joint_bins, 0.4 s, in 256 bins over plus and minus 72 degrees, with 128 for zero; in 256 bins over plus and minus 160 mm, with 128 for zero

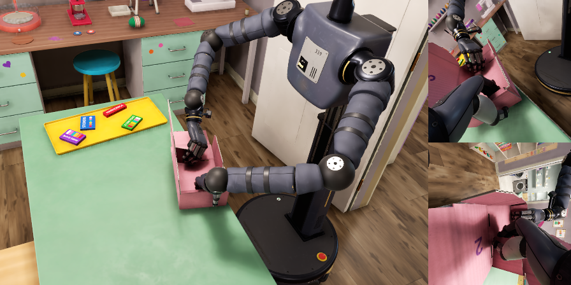R joints 53 41 -85 95 81 -24 -79, 522 -56 870, 59 19 -78, -31 95 0, 0, tips 25 48 120, 20 61 125, 4 52 122, -12 54 122, -28 56 109. L joints 63 37 -84 73 111 -64 -82, 520 152 875, 0 1 -100, 25 97 1, 27, tips 19 -28 123, 21 -69 124, 5 -70 124, -12 -82 121, -28 -73 109. Torso joints 784. Base. Camera 943 916 1853, -36 -67 -64, -91 42 7

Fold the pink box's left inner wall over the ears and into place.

128 128 128 128 128 128 128 0 128 128 128 128 128 128 128 128 128 128 128 128 128 128 128 128 128 128 127 128 127 127 0 128 122 125 128 132 127 128 133 127 128 130 128 128 131 128 128 128 128 128
